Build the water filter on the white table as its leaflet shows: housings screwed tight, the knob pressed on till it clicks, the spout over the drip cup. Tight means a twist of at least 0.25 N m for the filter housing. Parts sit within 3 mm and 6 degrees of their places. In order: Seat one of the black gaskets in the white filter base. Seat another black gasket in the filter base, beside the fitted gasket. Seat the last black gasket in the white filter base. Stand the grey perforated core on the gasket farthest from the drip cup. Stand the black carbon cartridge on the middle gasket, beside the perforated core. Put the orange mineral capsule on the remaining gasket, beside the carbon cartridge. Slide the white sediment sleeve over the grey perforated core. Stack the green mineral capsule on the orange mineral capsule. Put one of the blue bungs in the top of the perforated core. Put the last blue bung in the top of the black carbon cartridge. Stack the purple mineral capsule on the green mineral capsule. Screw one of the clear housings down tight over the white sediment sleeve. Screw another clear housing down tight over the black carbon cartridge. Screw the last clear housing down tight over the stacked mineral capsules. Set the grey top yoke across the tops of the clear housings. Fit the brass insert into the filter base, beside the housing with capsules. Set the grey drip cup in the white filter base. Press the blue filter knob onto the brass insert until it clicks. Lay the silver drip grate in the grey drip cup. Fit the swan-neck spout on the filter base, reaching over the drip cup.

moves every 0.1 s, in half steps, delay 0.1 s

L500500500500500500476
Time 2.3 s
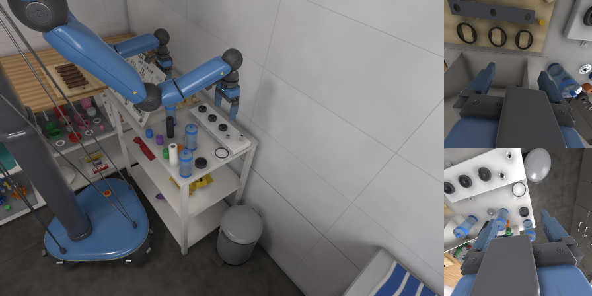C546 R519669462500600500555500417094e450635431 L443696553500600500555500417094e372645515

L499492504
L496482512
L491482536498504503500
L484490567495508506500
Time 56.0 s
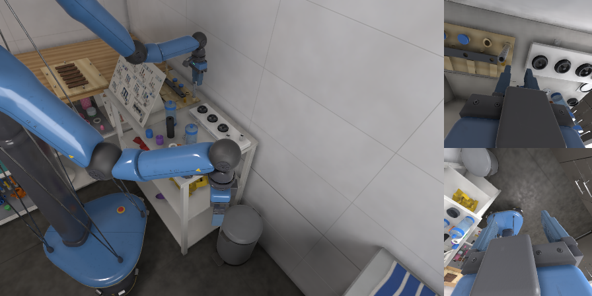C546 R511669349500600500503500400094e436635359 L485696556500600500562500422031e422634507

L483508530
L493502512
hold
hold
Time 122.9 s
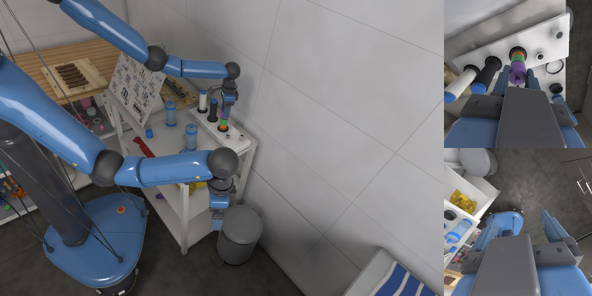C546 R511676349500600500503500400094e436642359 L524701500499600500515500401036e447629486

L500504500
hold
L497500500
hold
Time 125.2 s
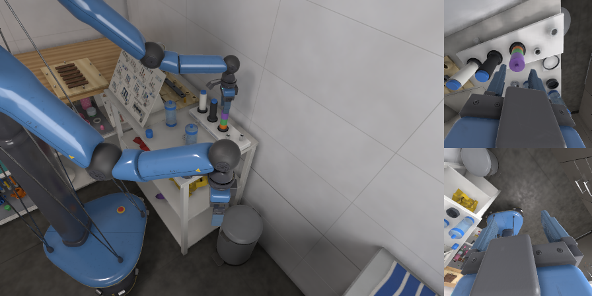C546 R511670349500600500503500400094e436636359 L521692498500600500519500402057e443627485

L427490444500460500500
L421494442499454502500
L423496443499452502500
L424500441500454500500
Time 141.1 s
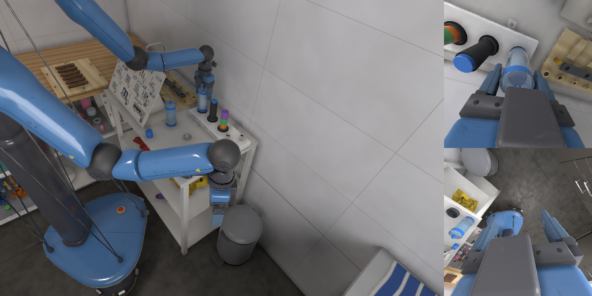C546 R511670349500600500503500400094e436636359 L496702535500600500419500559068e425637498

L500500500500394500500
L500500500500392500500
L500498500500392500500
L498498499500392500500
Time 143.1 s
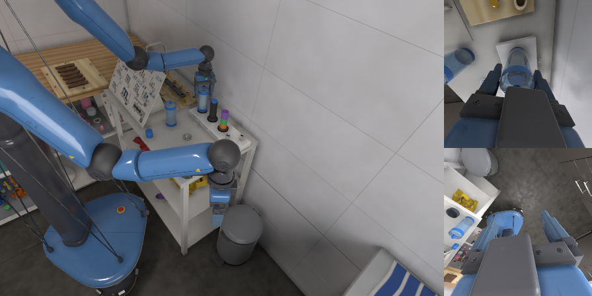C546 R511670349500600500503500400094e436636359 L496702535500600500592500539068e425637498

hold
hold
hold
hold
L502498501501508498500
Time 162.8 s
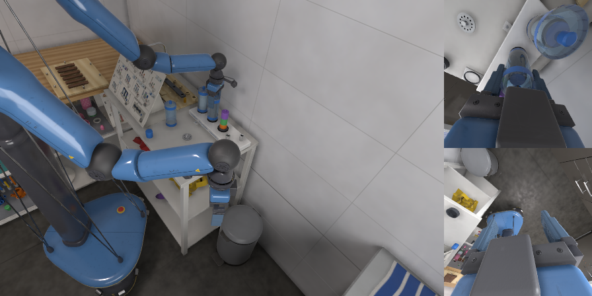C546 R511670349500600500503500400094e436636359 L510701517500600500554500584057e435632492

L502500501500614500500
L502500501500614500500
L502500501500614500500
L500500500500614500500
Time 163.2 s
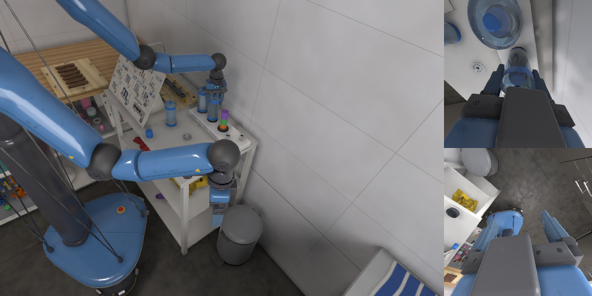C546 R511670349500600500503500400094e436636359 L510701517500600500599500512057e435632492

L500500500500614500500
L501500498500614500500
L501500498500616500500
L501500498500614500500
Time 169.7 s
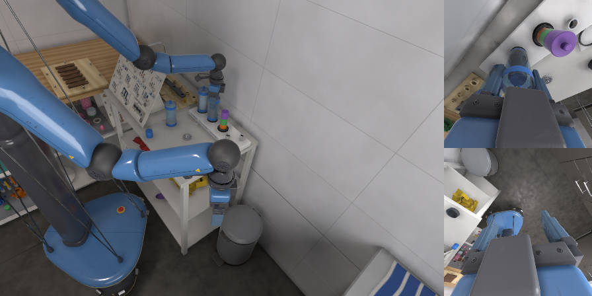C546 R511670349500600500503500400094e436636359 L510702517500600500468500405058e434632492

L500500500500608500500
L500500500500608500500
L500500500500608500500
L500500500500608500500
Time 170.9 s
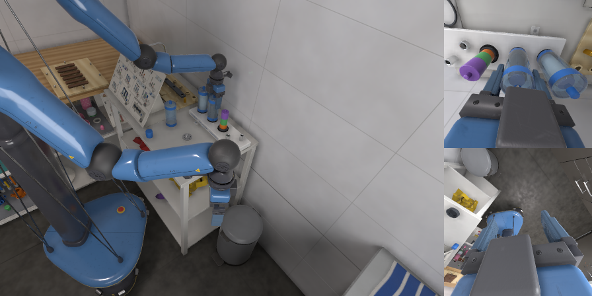C546 R511670349500600500503500400094e436636359 L510702517500600500447500585058e435632493

hold
hold
hold
hold
hold
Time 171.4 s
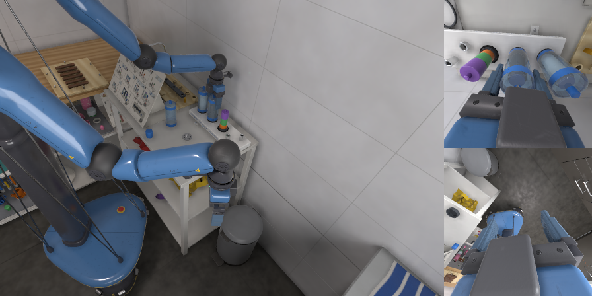C546 R511670349500600500503500400094e436636359 L510702517500600500447500585067e435632493

hold
L498500499500492500500
L498500499500454500500
L497500500500412500500
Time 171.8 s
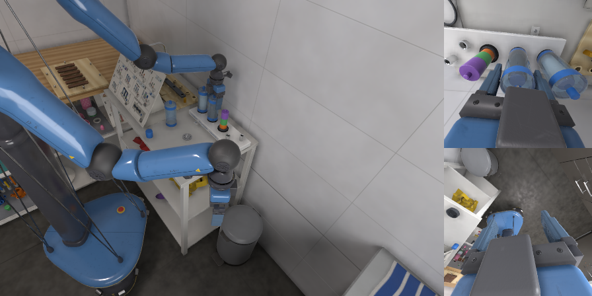C546 R511670349500600500503500400094e436636359 L510702517499600500441500581067e435632493

L499498502500394500500
L500498500500394500500
L501498498500394500500
L498500499500392500500
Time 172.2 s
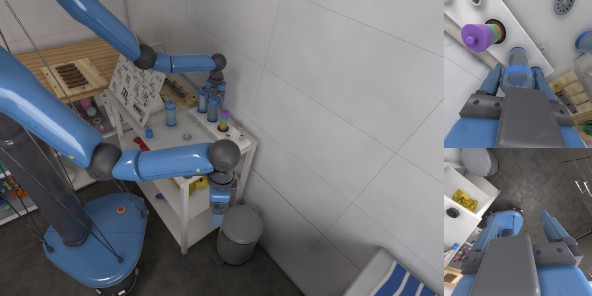C546 R511670349500600500503500400094e436636359 L510702517500600500401500514067e435632493

L498500499500392500500
L500500500500392500500
L500498500500392500500
L500498500500392500500
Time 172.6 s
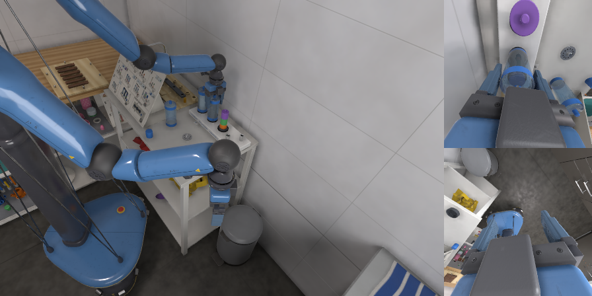C546 R511670349500600500503500400094e436636359 L510702517500600500423500436067e434632492

L500500500500392500500
L500500500500392500500
L500500500500392500500
L500500500500392500500
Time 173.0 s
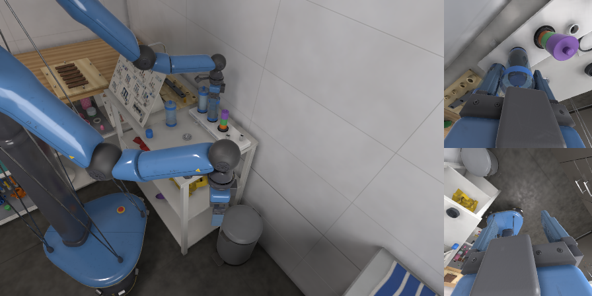C546 R511670349500600500503500400094e436636359 L510702517500600500496500400067e434632492

L500498500500392500500
L500498500500392500500
L500498500500394500500
L500500500500392500500
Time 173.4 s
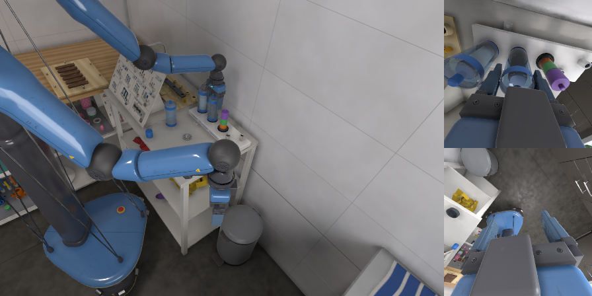C546 R511670349500600500503500400094e436636359 L510702517500600500572500430067e435632492

L500500500500392500500
L500500500498392499500
L499498502498392499500
L499500502500400500478
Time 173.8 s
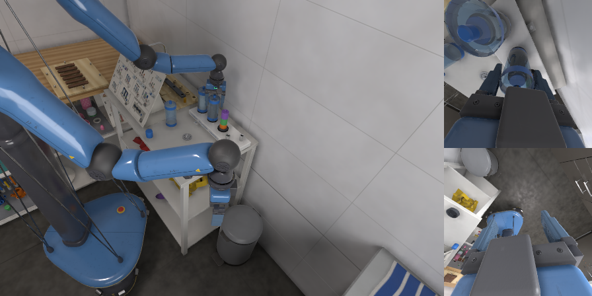C546 R511670349500600500503500400094e436636359 L510702517500600500600500507067e435632492

L500500500500440500500
L500498500500480500500
hold
hold
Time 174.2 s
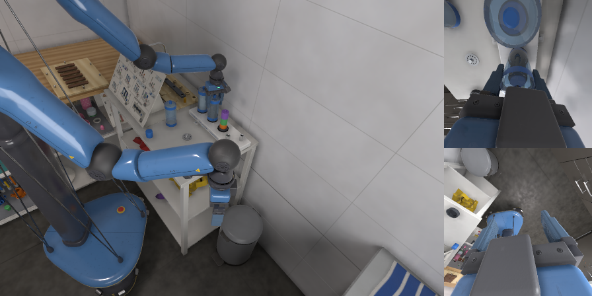C546 R511670349500600500503500400094e436636359 L510702517500600500590500543059e435632493

hold
L502500501500508500500
L502500501500546500500
L503500500500588500500
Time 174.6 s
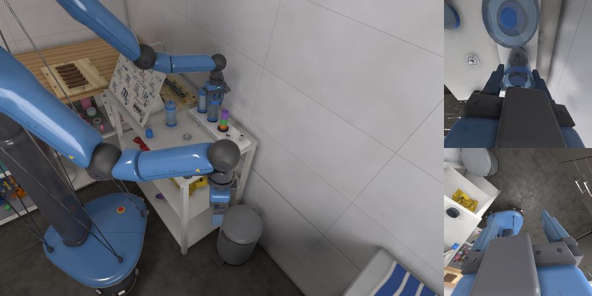C546 R511670349500600500503500400094e436636359 L510702517500600500593500536058e435632493

L501500498500606500500
L501500498500608500500
L501500498500608500500
L501500498500608500500
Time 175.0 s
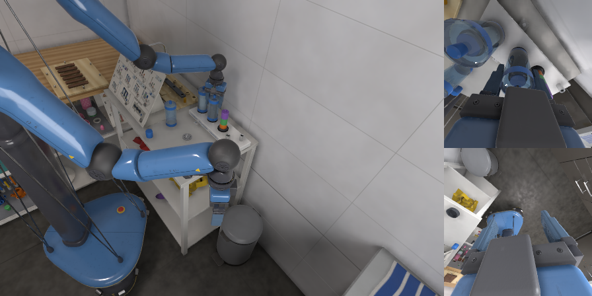C546 R511670350500600500503500400094e436636359 L510702517500600500591500459058e435632492

L501500498500610500500
L500500500500610500500
L500500500500608500500
L500500500500608500500
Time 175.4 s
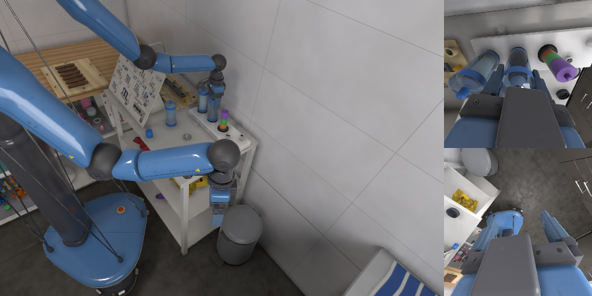C546 R511670349500600500503500400094e436636359 L510702517500600500530500405058e435632492

L498500499500608500500
L498500499500608500500
L498500499500608500500
L498500499500608500500
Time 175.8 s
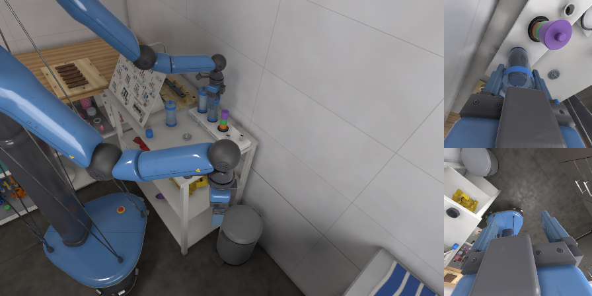C546 R511670349500600500503500400094e436636359 L510702517500600500449500414058e435632492

L498500499500608500500
L498500499500608500500
L498500499500608500500
L500500500500608500500
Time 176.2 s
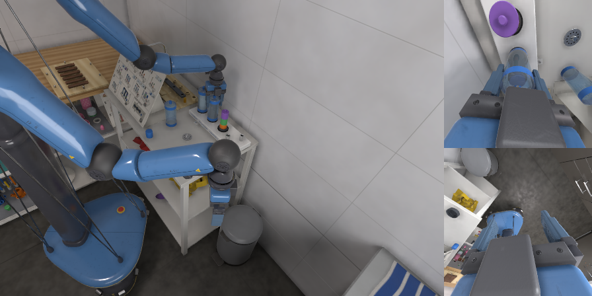C546 R511670349500600500503500400094e436636359 L510702517500600500402500480058e435632492

L499500502500606500500
L499500502500608500500
L500500500500608500500
L500500500500600500510
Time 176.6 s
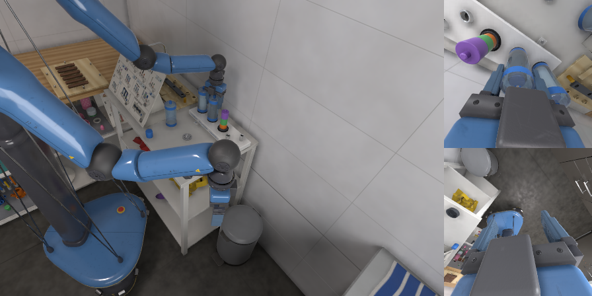C546 R511670349500600500503500400094e436636359 L510703517500600500419500559058e435632492

L500500500500562500509
hold
hold
L500500500500500500500
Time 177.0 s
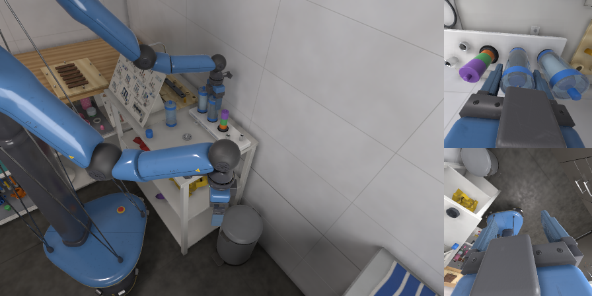C546 R511670349500600500503500400094e436636359 L510703517500600500447500585067e435632493

hold
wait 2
L499498502500454500500
L499498502500408500500
L498500499500394500500
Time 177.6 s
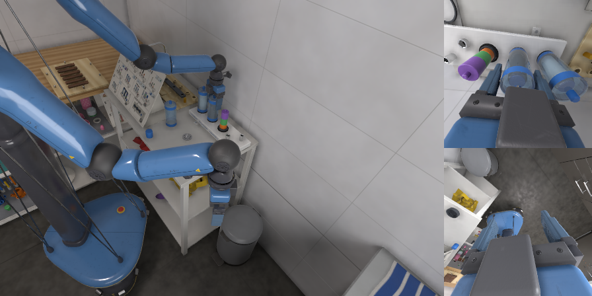C546 R511670349500600500503500400094e436636359 L510703517500600500435500576067e435632493

L498500499500392500500
L500498500500392500500
L500498500500392500500
L500500500500392500500
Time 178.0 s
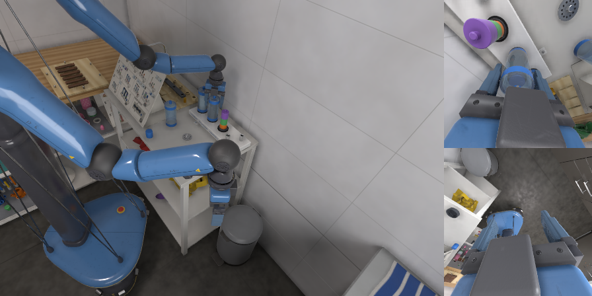C546 R511670349500600500503500400094e436636359 L510703517500600500400500504067e434632492

L500500500500392500500
L501498498500392500500
L501498498500392500500
L500500500500392500500
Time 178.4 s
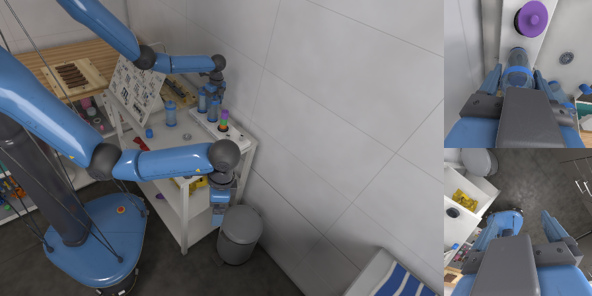C546 R511670349500600500503500400094e436636359 L510703517500600500431500428067e435632492

L500500500500392500500
L500498500500394500500
L500498500500394500500
L500500500500392500500
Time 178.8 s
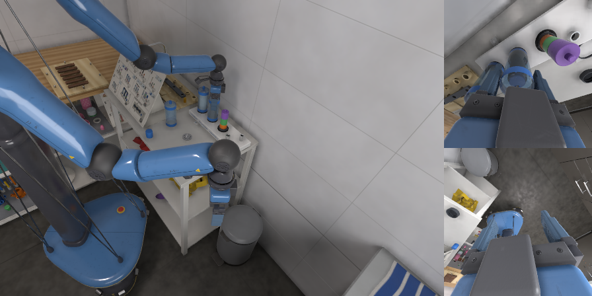C546 R511670349500600500503500400094e436636359 L510703517500600500507500400067e435632492

L500500500500392500500
L499500502498392499500
L497500500498392499500
L498500499500392500500
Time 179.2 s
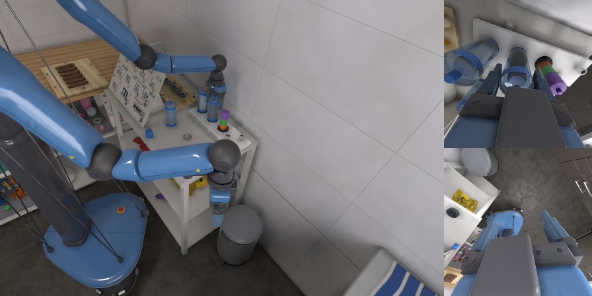C546 R511670349500600500503500400094e436636359 L510703517500600500578500438067e435632492

L500498500500392500500
L502498501500392500500
L499500502500400500478
L500500500500438500500
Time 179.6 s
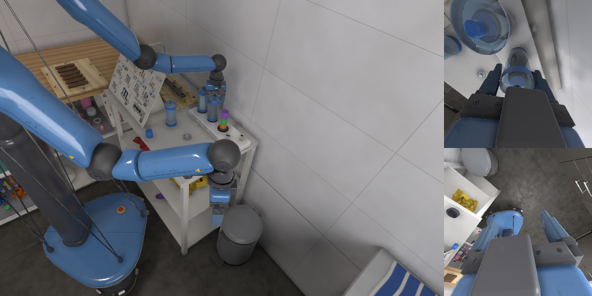C546 R511670349500600500503500400094e436636359 L510703517500600500599500517067e435632493

hold
hold
hold
L497500500500500500500
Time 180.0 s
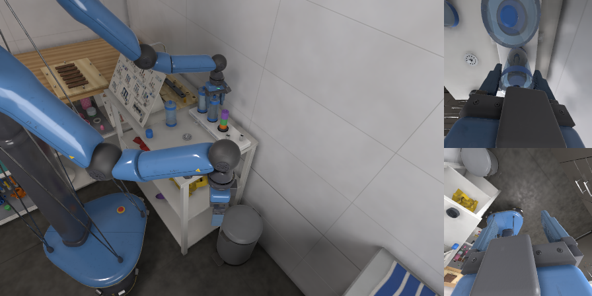C546 R511670349500600500503500400094e436636359 L510703517500600500590500543067e435632493

hold
hold
hold
hold
L502498501500508500500
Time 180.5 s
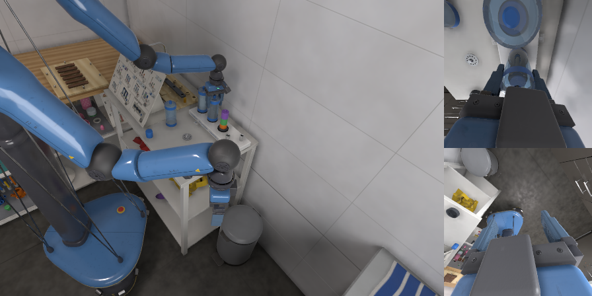C546 R511670349500600500503500400094e436636359 L510703517500600500590500543058e435632493

L502500501500550500500
L502500501500592500500
L501500498500610500500
L501500498500614500500
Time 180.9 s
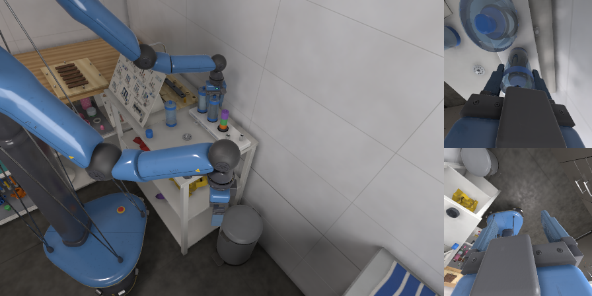C546 R511670349500600500503500400094e436636359 L510703517500600500600500508058e435632493

L501500498500616500500
L500500500500616500500
L500500500500614500500
L500500500500614500500
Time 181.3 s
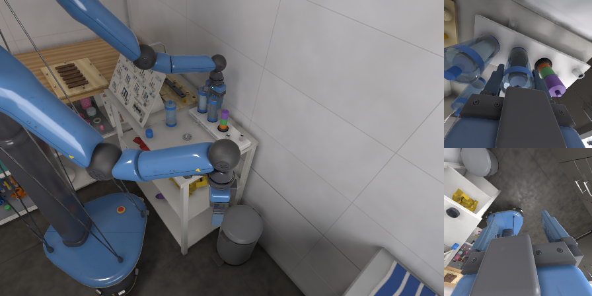C546 R511670349500600500503500400094e436636359 L510703517500600500569500427058e435632492

L501500498500614500500
L500500500500614500500
L498500499500614500500
L498500499500614500500
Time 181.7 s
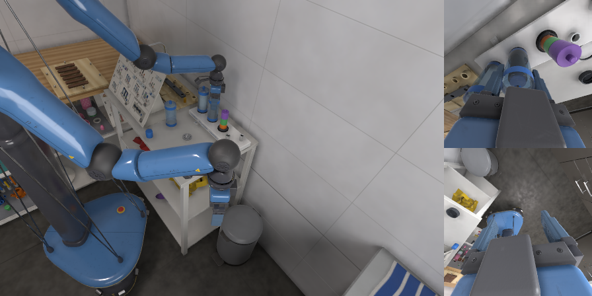C546 R511670349500600500503500400094e436636359 L510703517500600500488500401058e435632492

L498500499500614500500
L498500499500616500500
L500500500500614500500
L500500500500614500500
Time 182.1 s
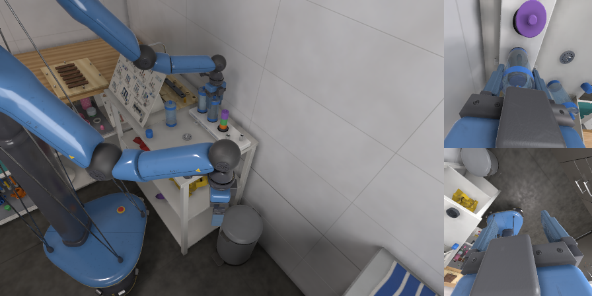C546 R511670349500600500503500400094e436636359 L510703517500600500415500447058e435632492

L500500500500614500500
L499500502500610500500
L499498502500586500500
L500498500500556500500
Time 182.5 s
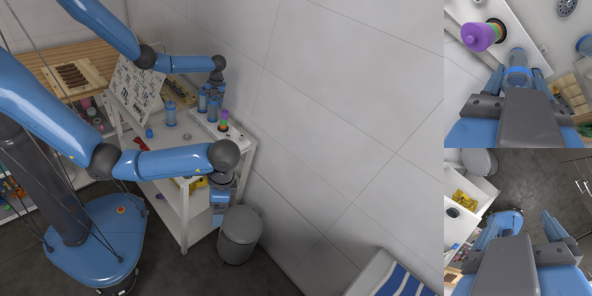C546 R511670349500600500503500400094e436636359 L510703517500600500405500531058e435632493

L500498500500530500500
hold
hold
L499498502500510500510
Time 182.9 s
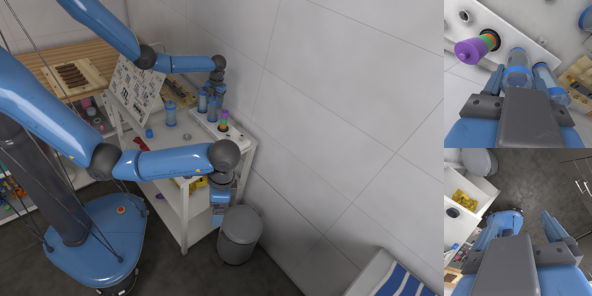C546 R511670349500600500503500400094e436636359 L510703517500600500414500551057e435632493

hold
hold
hold
hold
hold
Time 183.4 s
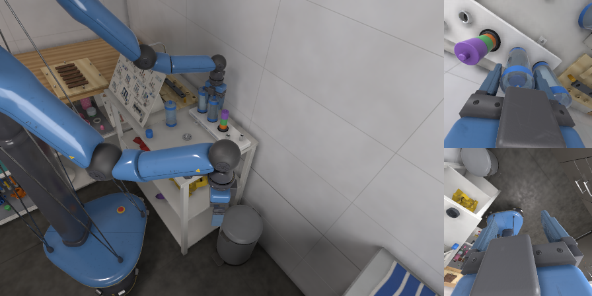C546 R511670349500600500503500400094e436636359 L510703517500600500415500553067e435632493

L498498499
L500486497
L501470498
L500454500
